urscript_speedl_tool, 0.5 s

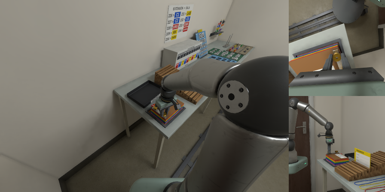R 118 511 412, 0 100 0, -87 0 -49, 26. Base. Head 0 42. Camera 588, 0 67 74, 100 0 0

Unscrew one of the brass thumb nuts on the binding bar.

speedl(in_tool([0.000, 0.000, 0.000, 0.00, 0.00, -1.04]), a=5)
rq_move(217)
set_base([0.000, 0.000, 0.000])
set_head([0.00, 0.00])
